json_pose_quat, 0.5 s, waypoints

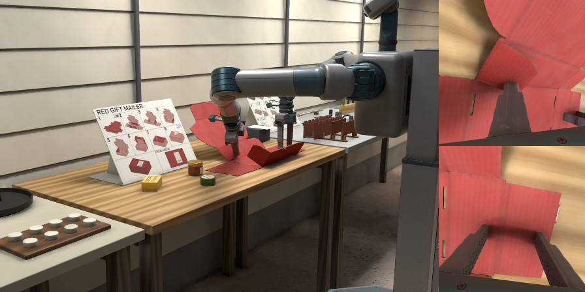R 574 -234 15, 0 0 -100, -1 -100 0, 77. L 650 73 43, 27 -59 -76, 28 -71 65, 0. Base. Camera -546 1949 534, 55 -81 -21, -83 -56 0
{"right": {"position": [0.574, -0.234, 0.015], "rotation": [0.000, -1.000, 0.004, 0.000], "gripper": 0.077}, "left": {"position": [0.650, 0.073, 0.043], "rotation": [0.337, 0.920, 0.183, 0.079], "gripper": 0.000}, "base": [0.000, 0.000, 0.000]}

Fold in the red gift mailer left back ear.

{"right": {"position": [0.574, -0.234, 0.009], "rotation": [0.001, -1.000, 0.006, 0.000]}, "left": {"position": [0.640, 0.145, 0.072], "rotation": [0.338, 0.919, 0.187, 0.076]}}
